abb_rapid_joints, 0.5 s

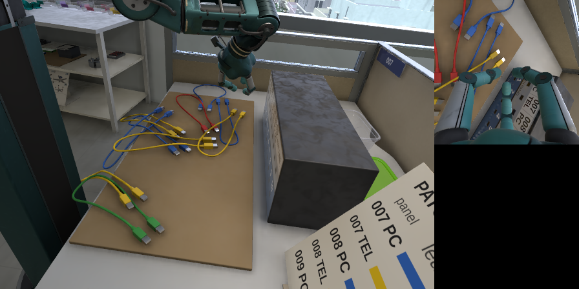R joints -17 17 73 31 -109 1, 436 234 133, 20 55 -81, 95 8 29, 24, tips 0 -20 152, 18 10 152, -18 10 152. Torso joints 812. Base. Camera 394 -535 442, -2 82 -57, 100 7 7
MoveAbsJ [-16.5,16.7,72.5,30.8,-108.8,0.6], vmax, fine, tool0;
g_MoveTo 24.0;
Set_thumb [0.0,-20.1,152.3];
Set_index [17.7,10.2,152.4];
Set_middle [-17.6,10.2,152.3];
Set_torso [811.8];
Set_base [0.0,0.0,0.0];

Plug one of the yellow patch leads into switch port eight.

MoveAbsJ [-16.6,16.5,73.3,30.9,-109.3,1.0], vmax, fine, tool0;
g_MoveTo 23.8;
Set_thumb [0.0,-20.3,152.4];
Set_index [17.6,9.9,152.9];
Set_middle [-17.5,9.8,152.9];
Set_torso [781.6];
Set_base [-0.1,0.0,0.0];
